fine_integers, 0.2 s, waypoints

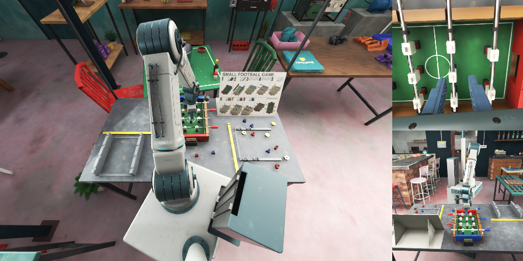R 203 -445 118, 0 -1 -100, -45 89 0, 31. Base. Head -67 56. Camera -49 84 812, 22 -51 -83, -92 -39 0
20255,-44504,11790,7331,-30536,78,3142,0,0,0,-11744,9786

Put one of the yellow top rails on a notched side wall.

15309,-42077,13250,10457,-29645,-73,3142,-1,-2,-1,-11732,9782
